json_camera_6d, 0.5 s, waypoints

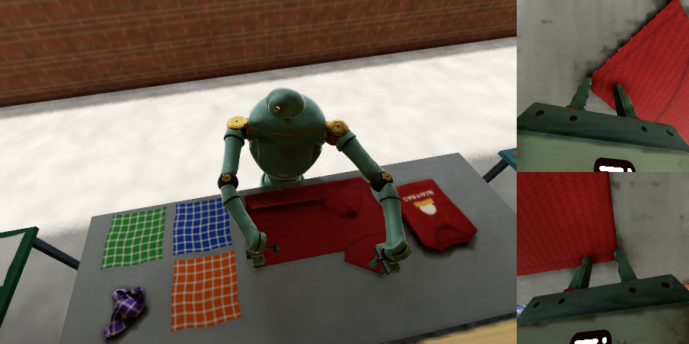R -5 398 1137, 3 62 78, 21 76 -61, 42. L 527 410 1098, 5 62 79, -20 -76 61, 42. Base. Camera 1955, -4 -62 -78
{"right": {"position": [-0.005, 0.398, 1.137], "rotation": [0.977, -0.182, 0.111, 0.211, 0.761, -0.613], "gripper": 0.042}, "left": {"position": [0.527, 0.410, 1.098], "rotation": [-0.977, 0.193, -0.086, -0.205, -0.763, 0.613], "gripper": 0.042}, "base": [0.000, 0.000, 0.000]}

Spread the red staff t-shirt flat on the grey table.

{"right": {"position": [-0.005, 0.401, 1.140], "rotation": [0.977, -0.182, 0.111, 0.212, 0.761, -0.614], "gripper": 0.042}, "left": {"position": [0.526, 0.412, 1.101], "rotation": [-0.977, 0.192, -0.087, -0.205, -0.763, 0.614], "gripper": 0.042}, "base": [0.000, 0.000, 0.000]}
